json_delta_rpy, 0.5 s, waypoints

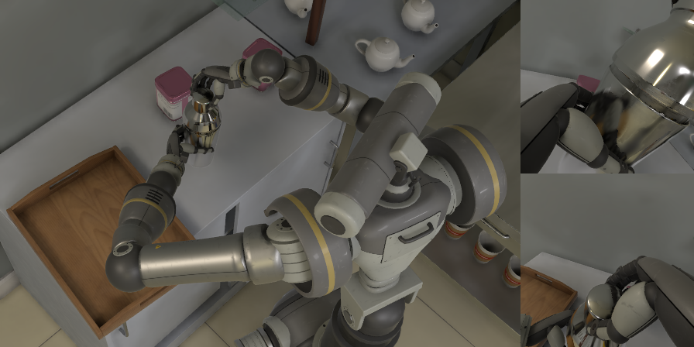R 605 153 326, -9 49 -87, 97 24 3, 42, tips 12 12 104, 17 65 105, 3 67 105, -11 62 102, -24 61 92. L 604 157 175, 12 -93 -34, -99 -13 2, 78, tips 10 5 104, 16 -88 105, 2 -82 106, -12 -81 102, -23 -80 90. Camera -335 620 1715, 43 -30 -85, -47 -88 8

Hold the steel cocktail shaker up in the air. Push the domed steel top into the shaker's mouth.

{"right": {"position": {"x": -0.4, "y": -1.8, "z": -19.0}, "rotation": {"roll": 1.2, "pitch": 0.0, "yaw": 0.1}, "grip": 0.34, "thumb": {"thumb_x": 2.8, "thumb_y": 43.3, "thumb_z": -17.7}, "index": {"index_x": 0.1, "index_y": -26.1, "index_z": -7.4}, "middle": {"middle_x": 0.4, "middle_y": -13.2, "middle_z": -3.3}, "ring": {"ring_x": 1.1, "ring_y": -6.6, "ring_z": -0.9}, "little": {"little_x": 0.1, "little_y": -0.1, "little_z": 0.0}}, "left": {"position": {"x": 0.2, "y": -1.9, "z": 3.8}, "rotation": {"roll": -1.1, "pitch": -0.2, "yaw": 0.0}, "grip": 0.78, "thumb": {"thumb_x": 3.8, "thumb_y": -45.3, "thumb_z": -2.1}, "index": {"index_x": 0.3, "index_y": 22.1, "index_z": 4.1}, "middle": {"middle_x": 1.6, "middle_y": 14.8, "middle_z": -0.7}, "ring": {"ring_x": 1.0, "ring_y": 6.8, "ring_z": 0.3}, "little": {"little_x": -0.4, "little_y": -1.5, "little_z": -0.7}}}
